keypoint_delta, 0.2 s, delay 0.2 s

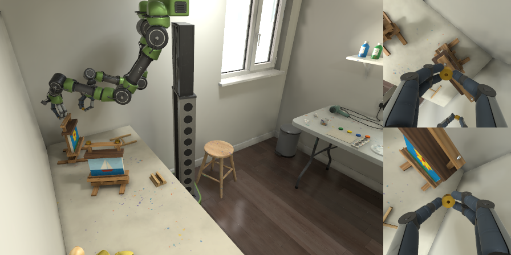R -733 655 1490, -50 85 -16, -82 -42 38, 16, tips 0 -16 145, 12 16 146, -12 16 146. L -784 617 1277, 0 100 0, -89 0 47, 16, tips 0 17 145, 12 -15 146, -12 -16 146. Base. Camera 955, 1 47 88, 100 -1 0

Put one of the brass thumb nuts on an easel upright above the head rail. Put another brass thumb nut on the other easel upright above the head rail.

R424443448542514520572538522t500508497i500493498m500493498 L500500500513500493487500507t500492497i500507497m500507497 B500500500
